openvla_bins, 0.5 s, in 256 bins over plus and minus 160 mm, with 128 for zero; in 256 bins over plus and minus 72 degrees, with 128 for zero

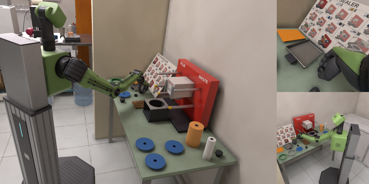R 30 -5 1704, -19 81 55, 77 -23 59, 21, tips 15 28 124, 24 62 125, 6 65 125, -10 41 58. Base. Camera 775, 8 -89 -44

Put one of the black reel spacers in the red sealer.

138 122 80 112 108 93 17 128 128 128 128 128 128 128 128 128 128 129 127 128 128 128
